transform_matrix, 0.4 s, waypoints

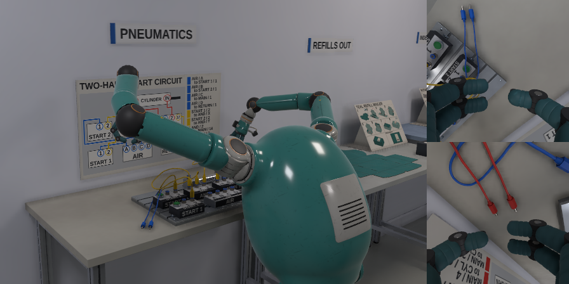R 612 -244 951, 26 36 -89, -89 45 -8, 20, tips 0 -19 130, 12 18 130, -12 18 130. L 433 383 1101, -1 0 -100, 76 65 -1, 21, tips 0 20 130, 12 -18 130, -12 -18 131. Base. Camera -954 1145 1489, 75 -62 -24, -63 -78 2
right matrix: -0.369 -0.892 0.262 0.612 -0.818 0.445 0.364 -0.244 -0.441 -0.080 -0.894 0.951; gripper: 0.020; thumb: 0.000 -0.019 0.130; index: 0.012 0.018 0.130; middle: -0.012 0.018 0.130
left matrix: -0.645 0.764 -0.006 0.433 0.764 0.645 0.000 0.383 0.004 -0.005 -1.000 1.101; gripper: 0.021; thumb: 0.000 0.020 0.130; index: 0.012 -0.018 0.130; middle: -0.012 -0.018 0.131
base: 0.000 0.000 0.000

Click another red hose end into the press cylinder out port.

right matrix: -0.513 -0.849 0.126 0.646 -0.635 0.474 0.610 -0.213 -0.577 0.233 -0.783 0.912; gripper: 0.021; index: 0.012 0.019 0.130
left matrix: -0.645 0.764 -0.007 0.433 0.764 0.645 -0.001 0.383 0.004 -0.006 -1.000 1.101; middle: -0.012 -0.018 0.130
